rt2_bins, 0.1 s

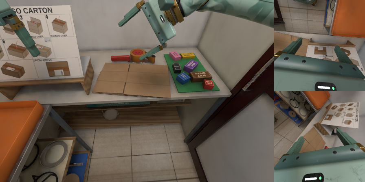R 536 51 328, -2 79 -61, 35 58 74, 110. L 433 372 336, 0 0 -100, 0 100 0, 110. Base. Head 5 49. Camera 161 7 510, 66 6 -75, 9 -100 0

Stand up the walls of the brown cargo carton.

0 148 129 127 150 139 107 0 128 128 128 128 128 128 0 128 128 128 128 128
